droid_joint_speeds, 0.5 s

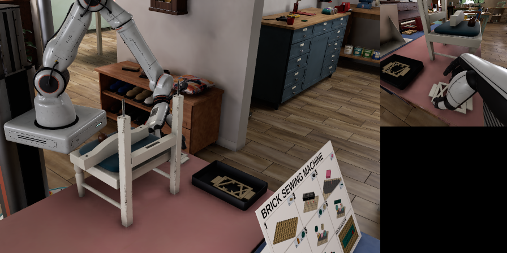R joints -27 23 125 136 -69 31, 565 22 782, 56 -15 -81, -26 -97 0, 58, tips 20 12 176, 21 121 178, 9 62 106, -14 57 94, -30 56 85. Torso joints 410. Base. Camera 955 -1099 1460, -26 86 -44, 95 31 5

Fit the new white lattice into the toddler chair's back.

[-0.22, -0.17, 0.17, 0.20, -0.12, 0.10, 0.57, 0.000, 0.000, 0.000, 0.000, 0.000, 0.000, 0.000, 0.000, 0.000, 0.000, 0.000, 0.000, 0.000, 0.000, 0.000, 0.000, 0.000, 0.000, 0.000]
